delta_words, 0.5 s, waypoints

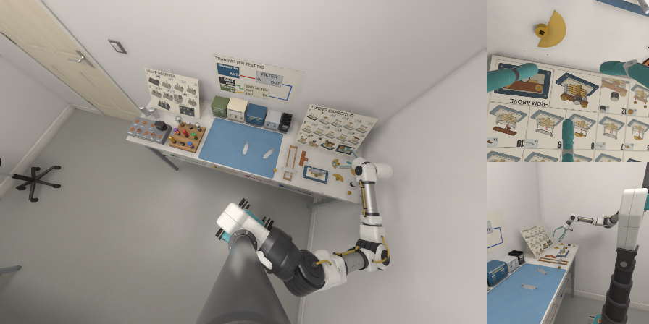R 636 979 403, -2 82 57, -86 -30 40, 88, tips 0 -47 200, 43 25 200, -46 26 200. Base. Camera 1104, -1 93 36, 100 1 0

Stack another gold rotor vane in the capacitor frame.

R right 39 down 82 away 13 ccw 16 tipleft 1 close 44t500520500i480488500m521488500 B500500500
